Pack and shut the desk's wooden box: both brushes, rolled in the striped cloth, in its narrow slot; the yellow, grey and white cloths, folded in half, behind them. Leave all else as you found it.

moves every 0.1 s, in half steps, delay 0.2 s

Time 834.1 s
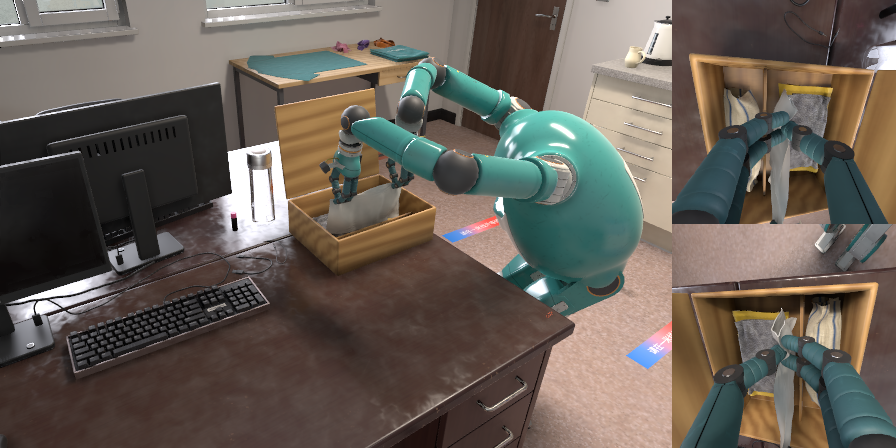C530 R547660585493598519554520418000t500494645i512505646m488503646e575597643 L506660558485598514446480582000t500506645i512497646m488496647e565611495

hold
hold
hold
hold
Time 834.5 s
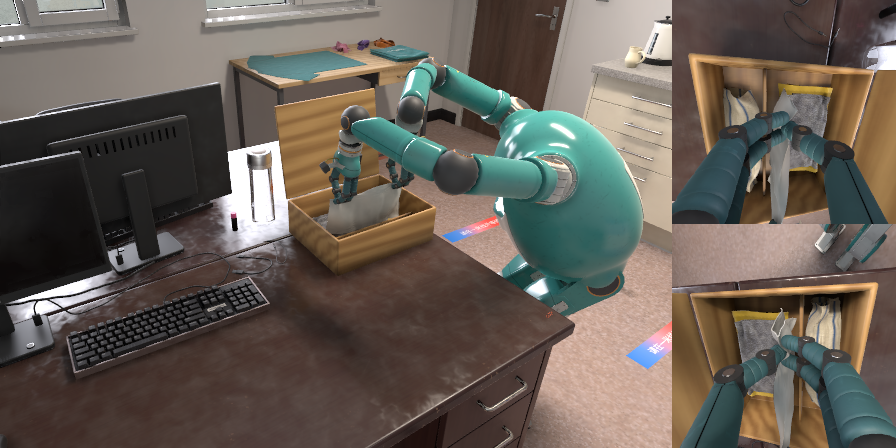C530 R547660585493598519554520418000t500494645i512505646m488503646e575597643 L506660558485598514446480582000t500506645i512497646m488496647e565611495

hold
R502504498 L503504497
R503510495 L505510495
R505516495502500500500 L503516493498500502500
R503520497 L501520496
R495524505504500501500 L497524505503500503500e501504496
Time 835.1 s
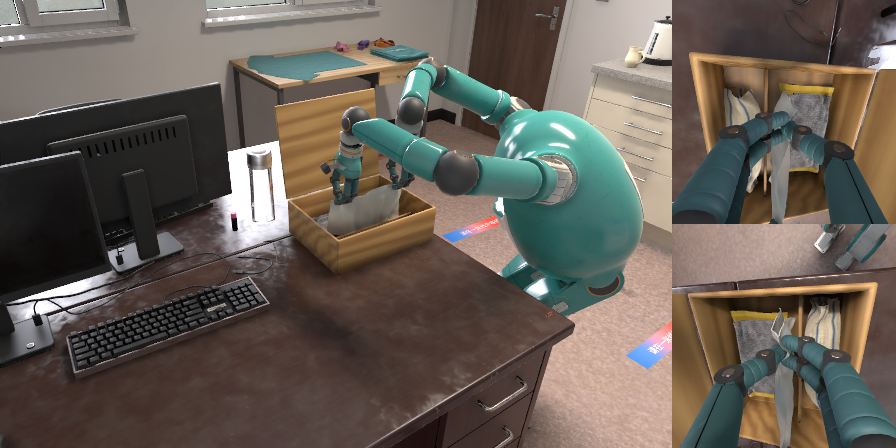C530 R548661584493598519554520418000t500494645i512505646m488503646e574598643 L507661557485598514446480582000t500506645i512497646m488496647e566612494

R489526513506500501500 L491526514505498505500e498504500
R488526517507500503500 L488526519506498507500
R488524519507500503500 L486526522505500505500
R486522522507502503500e499502504 L486522522505500505500
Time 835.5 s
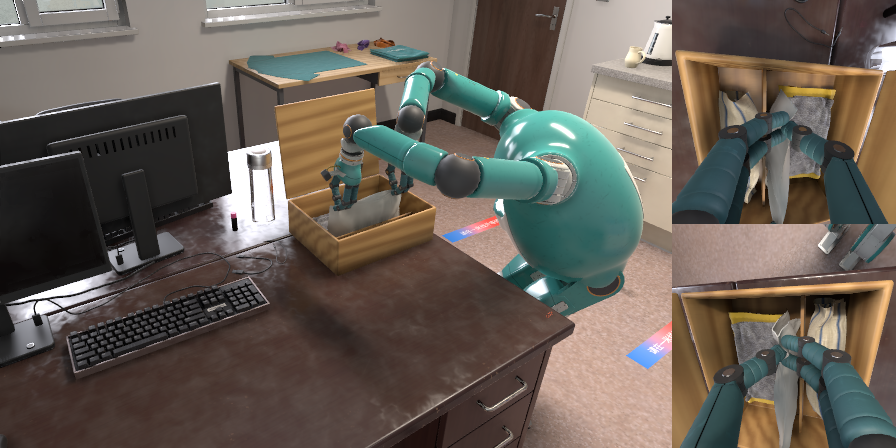C530 R547666585493597523554523419000t500494645i512505646m488503646e573600642 L506666558482597515446477581000t500506645i512497646m488496647e566613493

R484520522507502503500 L486520522505500505500
R484520522507500505500 L486520522505500505500
R484522522507500505500 L484522522506500507500
R484522522507500505500 L484522522506500507500
